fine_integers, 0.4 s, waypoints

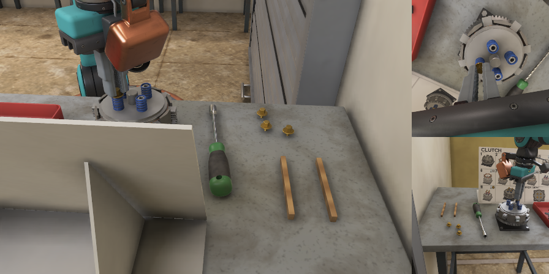R 576 163 116, 0 0 -100, -64 77 0, 9. Camera 1064 285 391, -79 2 -61, 3 100 0
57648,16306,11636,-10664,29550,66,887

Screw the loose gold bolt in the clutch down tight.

57565,16315,11665,5926,30839,52,0
